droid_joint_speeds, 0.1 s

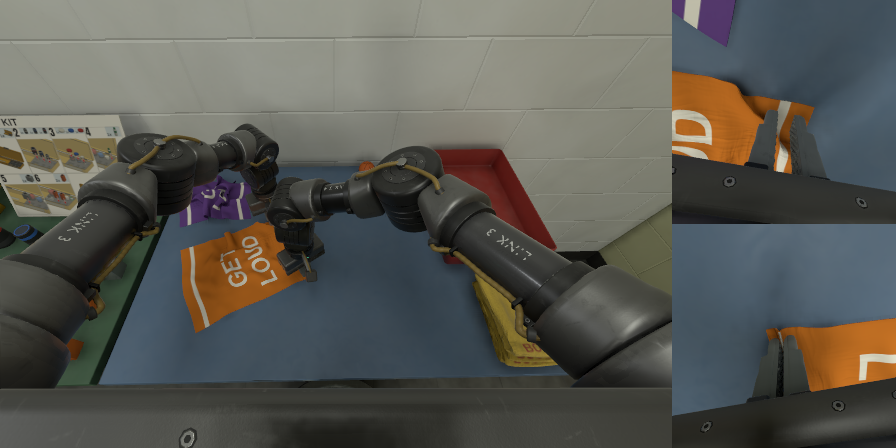R joints 75 -18 -117 60 -64 -2 -44, 462 86 814, 0 0 -100, -58 81 0, 3. L joints 76 7 -113 41 -63 8 -24, 632 192 822, 0 0 -100, 44 -90 0, 14. Torso joints 823. Base. Head 0 54. Camera 123 0 1509, 58 0 -81, 0 -100 0

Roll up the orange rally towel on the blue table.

[0.00, 0.00, 0.00, 0.00, 0.00, 0.00, 0.00, 0.98, 0.06, 0.14, 0.09, 0.29, -0.06, -0.12, 0.09, 0.72, 0.000, 0.000, 0.000, 0.00, 0.00, 0.00]
